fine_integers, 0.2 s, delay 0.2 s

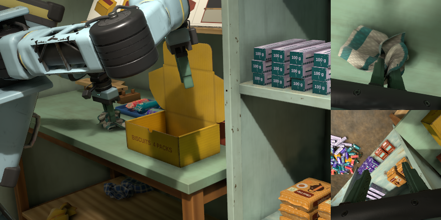R 415 -321 284, 16 -7 -98, 30 95 -1, 60. L 404 341 25, 17 5 -98, -31 95 -1, 7. Base. Camera -43 -1343 521, 35 90 -26, 92 -38 -6
41516,-32125,28387,4479,29385,-610,5991,40441,34055,2497,-4689,29303,286,749,0,0,0

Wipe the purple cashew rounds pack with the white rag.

41516,-32127,28387,4479,29384,-609,5991,41394,34111,6970,-4687,29260,258,822,-2,-3,0
